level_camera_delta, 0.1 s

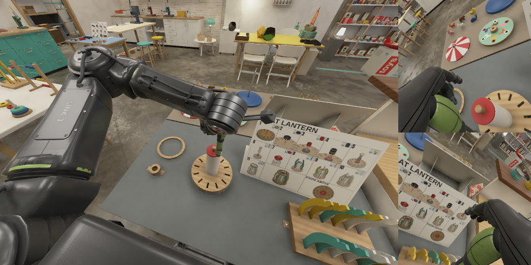R 422 218 133, 1 100 1, 53 -1 85, 96, tips 15 -12 123, 21 106 124, 4 106 125, -13 107 122, -28 104 102. L 58 351 308, -1 100 1, 6 1 -100, 72, tips 15 12 123, 16 -106 124, 6 -44 74, -10 -40 66, -22 -39 59. Base. Head 17 46. Camera 1414, 0 72 70, 100 0 0

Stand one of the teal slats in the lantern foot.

R500500500 L515500499500513500484t500486501i499515502m500500501r500500500l500500500 B500500500 E499500
